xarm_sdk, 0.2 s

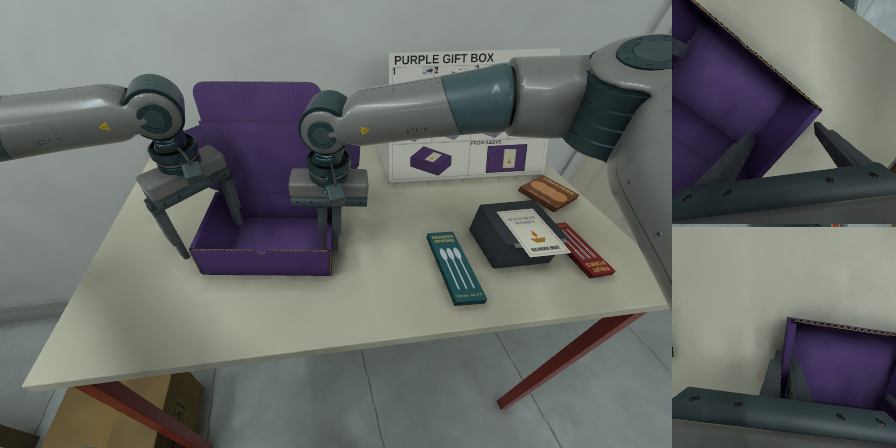R 535 96 18, 1 0 -100, -16 99 0, 9. L 497 329 38, 1 0 -100, -84 55 -1, 109. Base. Head 10 45. Camera 134 15 476, 70 12 -70, 17 -99 0
right.set_servo_cartesian([534.9, 95.9, 17.6, -179.9, 0.6, -171.1])
right.set_gripper_position(60)
left.set_servo_cartesian([497.3, 329.5, 38.1, -179.5, 0.1, -123.1])
left.set_gripper_position(725)
base.move(0.0, 0.0, 0.0)
head.move(9.8, 44.6)

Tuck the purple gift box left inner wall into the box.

right.set_servo_cartesian([534.6, 96.5, 11.7, -180.0, 0.5, -171.3])
right.set_gripper_position(39)
left.set_servo_cartesian([497.6, 330.1, 37.1, -179.9, -0.3, -123.1])
left.set_gripper_position(460)
base.move(-0.1, 0.0, 0.0)
head.move(9.9, 44.7)
